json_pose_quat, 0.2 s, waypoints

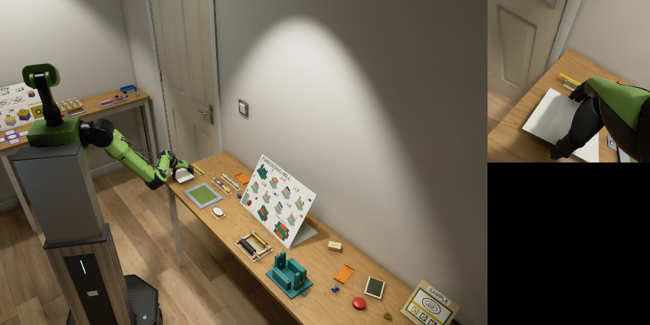R 455 -464 26, 13 5 -99, 45 -89 2, 92, tips 15 -6 124, 21 101 125, 4 100 126, -12 100 121. Base. Camera -1473 -560 1390, 82 -12 -56, -16 -99 -2
{"arm": {"position": [0.455, -0.464, 0.026], "rotation": [0.009, -0.970, -0.234, -0.070], "gripper": 0.092, "thumb": [0.015, -0.006, 0.124], "index": [0.021, 0.101, 0.125], "middle": [0.004, 0.100, 0.126], "ring": [-0.012, 0.100, 0.121]}, "base": [0.000, 0.000, 0.000]}

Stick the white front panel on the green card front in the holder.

{"arm": {"gripper": 0.077, "thumb": [0.014, 0.003, 0.126], "index": [0.021, 0.095, 0.127], "middle": [0.004, 0.098, 0.126], "ring": [-0.012, 0.098, 0.121]}}
